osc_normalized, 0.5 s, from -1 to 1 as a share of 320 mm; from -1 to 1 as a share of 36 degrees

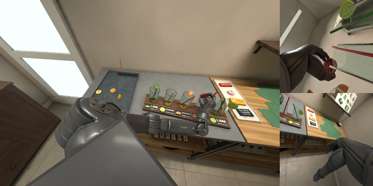R 387 -391 1209, 0 0 -100, 100 0 0, 81, tips 13 -10 103, 18 89 104, 3 90 105, -11 90 102, -24 88 86. L 656 81 1031, 67 74 2, -45 44 -78, 43, tips 12 -10 104, 20 -65 106, 5 -65 106, -8 -34 53, -18 -33 48. Base. Head 50 48. Camera 104 58 1486, 43 51 -74, 76 -64 0

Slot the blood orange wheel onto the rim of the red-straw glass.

[0.000, 0.000, 0.000, 0.000, 0.000, 0.000, -1.00, 0.000, 0.000, 0.000, 0.000, 0.000, 0.000, 0.000, 0.000, 0.000, 0.000, 0.000, 0.000, 0.000, 0.000, 0.000, -0.001, -0.002, -0.007, -0.003, 0.003, 0.001, 0.30, 0.000, 0.000, 0.000, 0.000, 0.000, 0.000, 0.000, 0.000, 0.000, 0.000, 0.000, 0.000, 0.000, 0.000, 0.000, 0.000, 0.000, 0.000, 0.000, 0.000]
